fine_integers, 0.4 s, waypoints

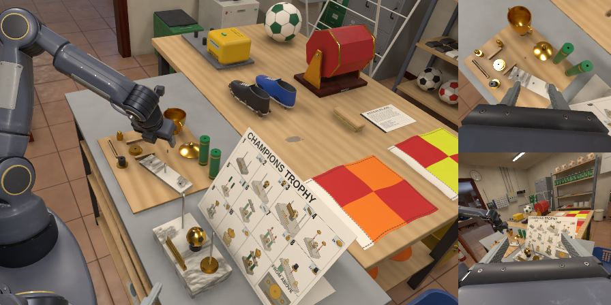R 283 -343 358, 75 66 -7, 65 -75 -12, 110. L 475 244 172, 36 32 -88, 67 -75 0, 58. Base. Camera 155 -562 876, 44 62 -65, 86 -50 10
28349,-34339,35758,-18738,-5806,-16638,11000,47515,24409,17218,-26927,-10270,-6898,5800,0,0,0

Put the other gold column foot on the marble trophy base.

28318,-34306,35779,-18741,-5805,-16645,11000,43353,38006,9396,-24289,-12630,-7944,5800,0,-4,-3
